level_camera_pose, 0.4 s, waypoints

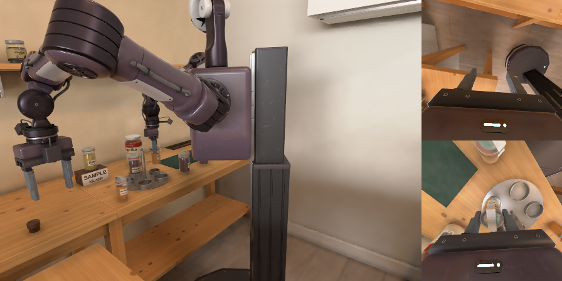R -295 368 1265, 1 100 0, 18 0 -98, 47. L -396 260 585, 0 100 -1, 58 0 82, 68. Base. Camera 494, -1 25 97, 100 3 0
R426592566501600500518500402047 L401565396500600499558500582068 B500500500

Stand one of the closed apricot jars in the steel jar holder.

R423594564500600500518500402038 L401565396501600500558500581068 B500499500
